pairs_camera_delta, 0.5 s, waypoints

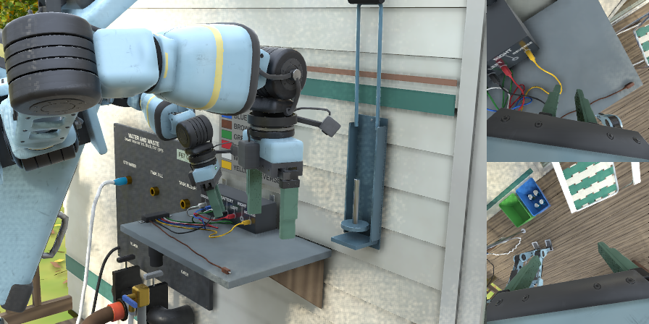R 38 80 925, -1 98 22, 36 21 -91, 110. L -62 120 1610, 28 94 20, -11 23 -97, 29. Base. Camera 568, 1 -98 -22

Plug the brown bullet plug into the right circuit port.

R: position x=+0 y=+0 z=+0 | L: position x=+13 y=+32 z=-118 rotation rx=-0.5 ry=+32.5 rz=+8.1 | base forward=+0 left=+0 turn_left=+0.0
